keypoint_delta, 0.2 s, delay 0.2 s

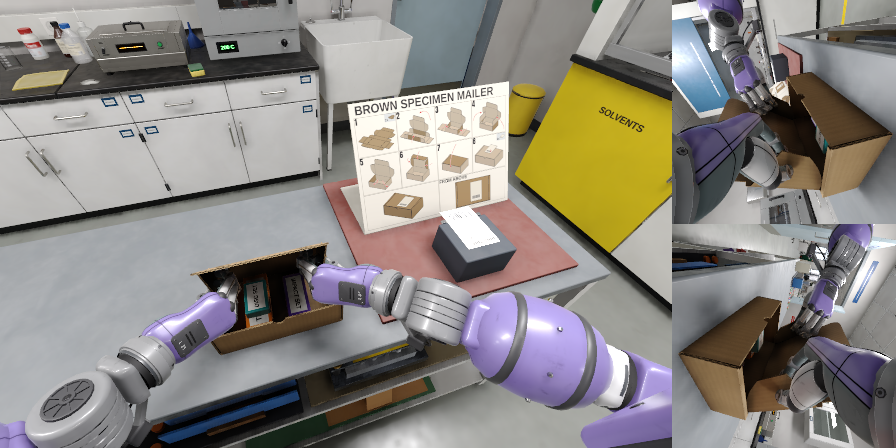R -24 436 324, -29 40 87, -96 -10 -27, 0, tips 14 41 123, 21 55 124, 4 54 124, -12 70 121. L -203 436 268, -26 40 88, -94 10 -32, 0, tips 16 -41 122, 20 -56 124, 5 -55 123, -12 -64 121. Base. Head -17 46. Camera 561, 0 72 70, 100 0 0

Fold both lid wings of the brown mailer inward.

R520523498482477504483480500t503511496i499492497m500499500r499500500 L485522487510478513511481509t500491496i500507497m500501500r500501500 B500500500 E500500
